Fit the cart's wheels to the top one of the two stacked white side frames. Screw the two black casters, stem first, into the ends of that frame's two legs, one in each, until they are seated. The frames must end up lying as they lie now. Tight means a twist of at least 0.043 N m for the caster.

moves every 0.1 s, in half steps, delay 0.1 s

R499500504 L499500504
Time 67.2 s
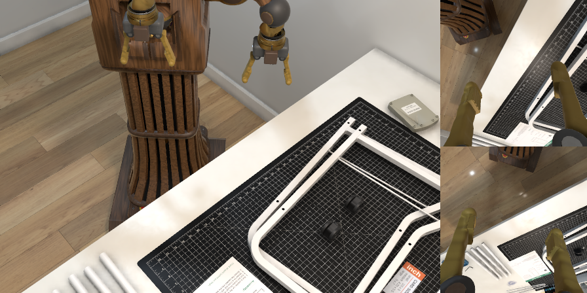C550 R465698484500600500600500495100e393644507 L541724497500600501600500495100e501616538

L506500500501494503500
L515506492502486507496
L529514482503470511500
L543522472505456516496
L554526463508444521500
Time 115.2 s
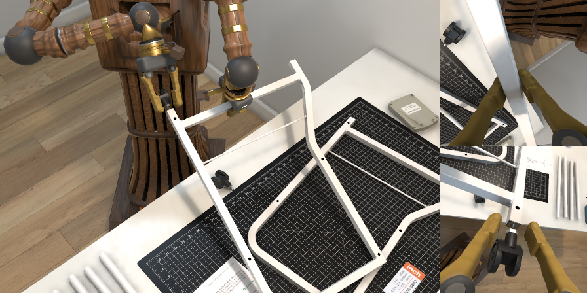C550 R478716463525578442419484444036e392687493 L516728475491591540451461578012e508629515

hold
R500498506500500500486
R498498508499500502473
hold
hold
hold
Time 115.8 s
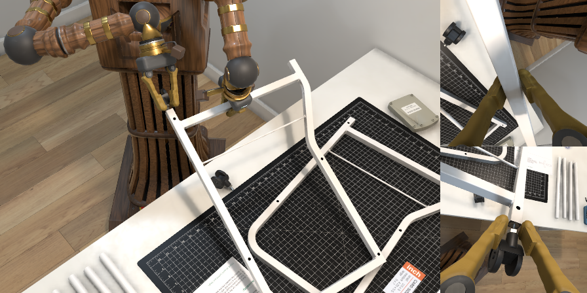C550 R478716464524578442419483444015e392687493 L516728475491591540451461578012e508629515

L501494503500498500500
R500500506500500500494e491490501
Re486464504
Re486446506
R499498504501500498500e487442508
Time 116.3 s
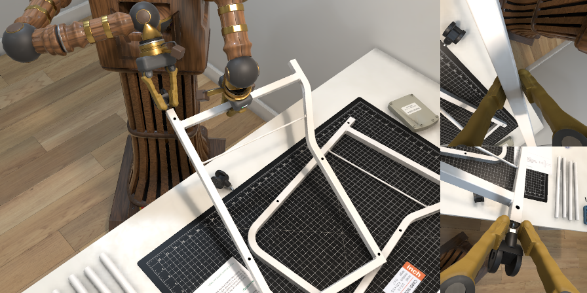C550 R478716464524577442419483444014e392684493 L516728475491591540451461578012e508629515

R497498503513510479500e470462509
R497498503528522452500
R495498503543534432500
R496500501548538423504
R496500501549540421500
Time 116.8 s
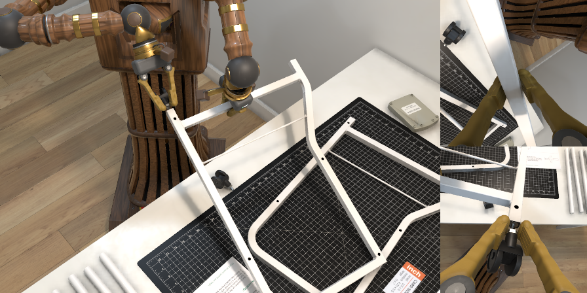C550 R478716464539578451412517456014e380681495 L516728475490591539451461578012e508629515

R497502503547540421500
R497502503547540419500
R496502505547540419500
R498502506549540419500e456620538
R498504506549540421500
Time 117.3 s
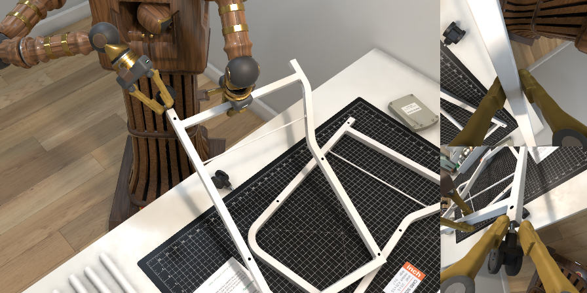C550 R477716463567562460430572495014e368699500 L516728475490591540451461578012e508629515

R500504506547540421500
R501504504547542421500e498636558
R502502507547542421500e523654573
R502502507547540421500
R504502508547540421500
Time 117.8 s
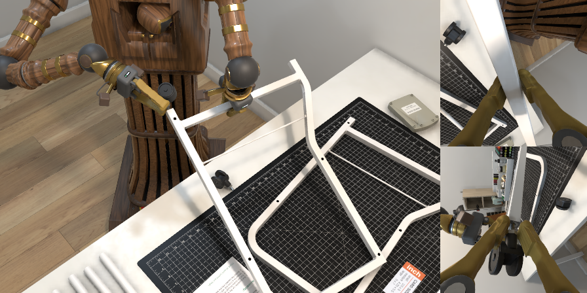C550 R476717463583531453489591540014e364728512 L516727475490591540451461578012e508629515

R504504508547542421500
R504502508547542419500
R504502508547542419500
R504502506547544421504
R504502506546542422517e678562640
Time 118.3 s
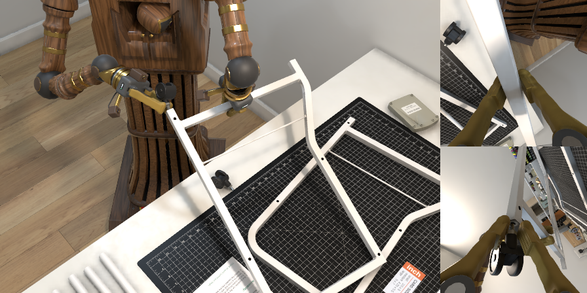C550 R477718464575502434553557563013e385760537 L516727475490591540451461578012e508629515

R503500505536534442500
R501500504519520466500
hold
hold
hold
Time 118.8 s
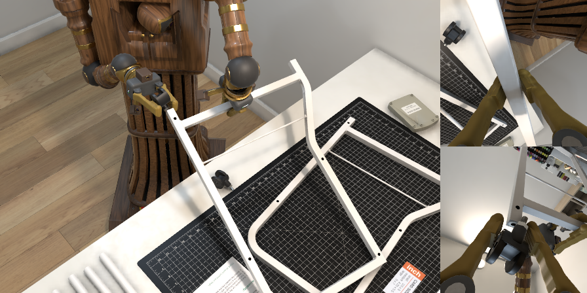C550 R477719464559493419581516557030e411769560 L516727475490591540451461578012e508629515

hold
hold
hold
hold
hold
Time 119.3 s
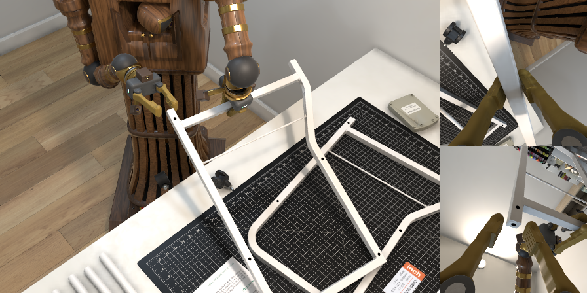C550 R477719464558493419581516557030e411769561 L516727475490591540451461578012e508629515

hold
hold
hold
hold
hold
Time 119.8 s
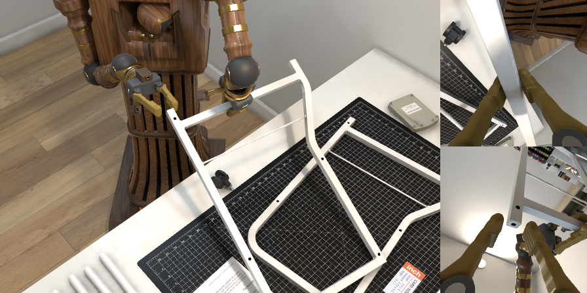C550 R477719464558493419581516557030e411768561 L516727475490591540451461578012e508629515

hold
hold
hold
hold
R501498503478482535500e425488419
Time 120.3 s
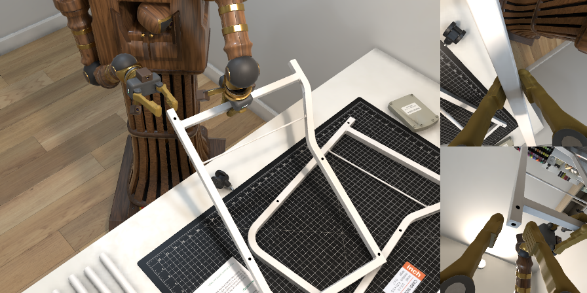C550 R477718464558493419581516557030e411768561 L516727475490591540451461578012e508629515

R501496503458466571500
R496494499445454592500e293416303 L499496502
R494496498445452593500
R494496498444452595500
R494498498441450599500
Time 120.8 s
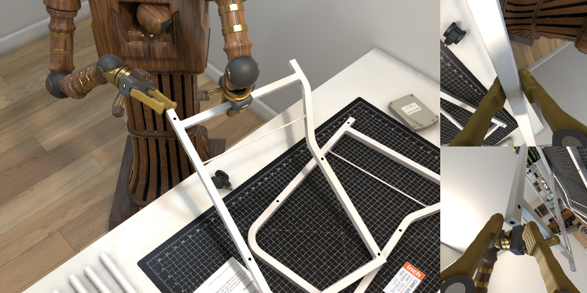C550 R477718464576504436548564560030e384759535 L516727475490591539451461578012e508629515

R494496498440448600500
R496494501441448603500
R497494501441448603500e483310408
R499494504441448603500
R503494505442448601500
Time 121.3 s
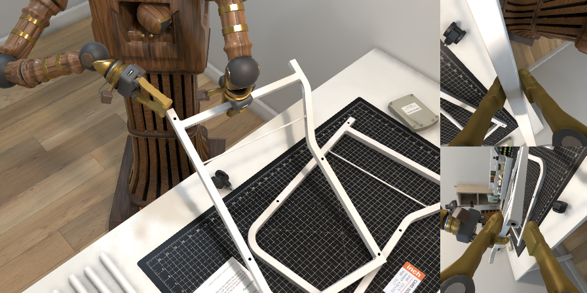C550 R477717463580541456467591525030e364717507 L516727475490591539451461578012e508629515

R504494506442450601500
R504494506440450600500e576376461 Le503526472
R504494508440450602500
R504496508440450600500
R504496506443450599500
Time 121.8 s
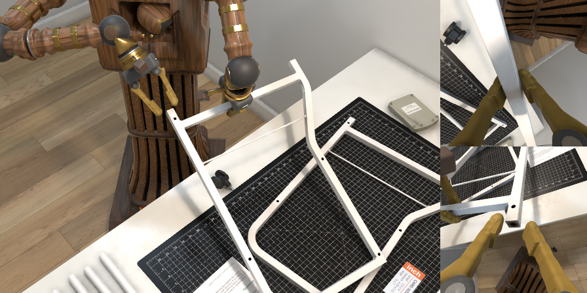C550 R478716463550574455414538467030e376685496 L516728475490591539451461578012e508629515

R503496505458464572500
R503496505477482539500
hold
R499498504499500502500
hold
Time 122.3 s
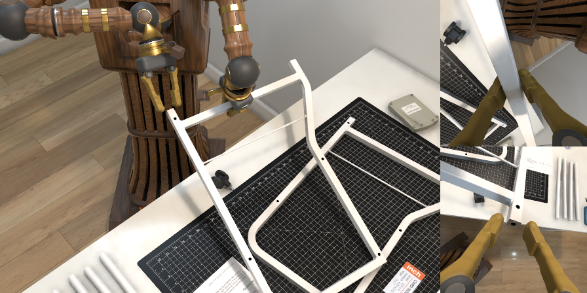C550 R478716464525577442419484443030e390670496 L516727475490591539451461578012e508629515

hold
R499492508500500500507
R498486514500500500540
R493476521e492508499
R491468529500500500540
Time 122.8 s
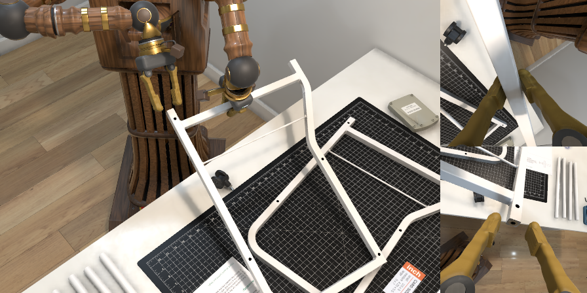C550 R478715464525578442419483443046e390669496 L516727475490591539451461578012e508629515

R488464530500500500535
R491464529
R493474523
R496482518
hold
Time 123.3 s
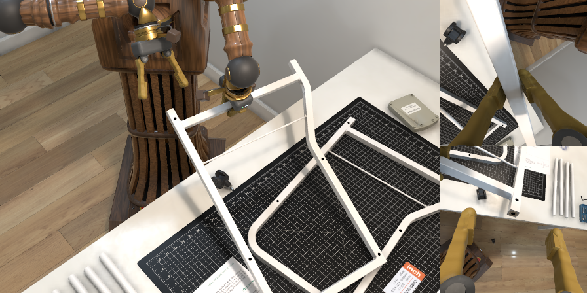C550 R476708469525577442419483443100e388666497 L516727475490591539451461578012e508629515

hold
hold
hold
hold
R492506512501498498493
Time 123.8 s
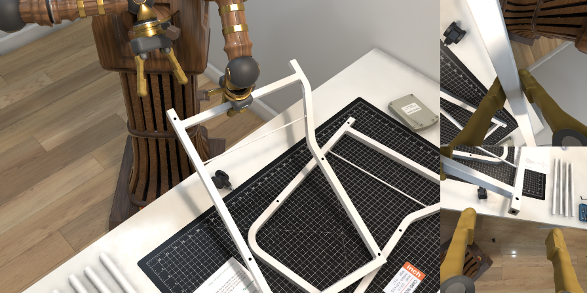C550 R475707470525578442419483443100e388665497 L516727475490591539451461578012e508629515

R482516522501496498469
R467534536499490496500
R460552546501486492472
R465576543501482490500
R479594531502480488500
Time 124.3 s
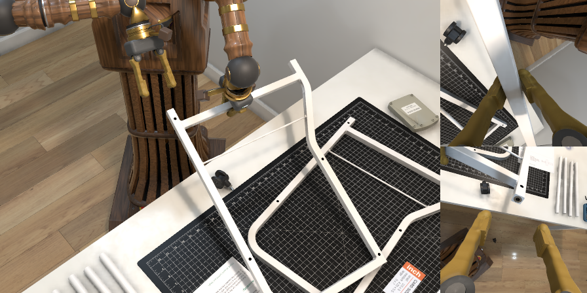C550 R471713475530577443422485439060e381669498 L516727475490591539451461578012e508629515

R500614513500476487500
R515628501501474485500e459620504
R523638493499474485500e468626509
R526640490499474483500e470622515
R532634487499474485500e486606517
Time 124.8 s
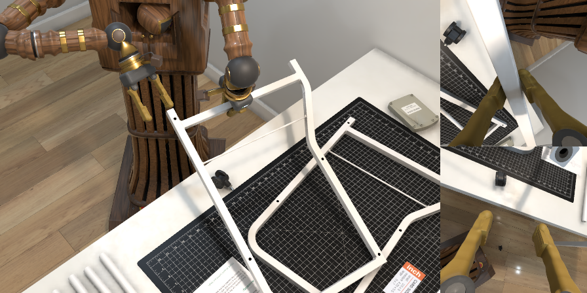C550 R470738477547573451433493426060e371690498 L516728475490591539451461578012e508629515

R537626483500476487500e502590513
R551606472499480489500e530572504
R567588463499486491500e554556494
R577570456500490494500e576542487
R582558455499494496500e589530485
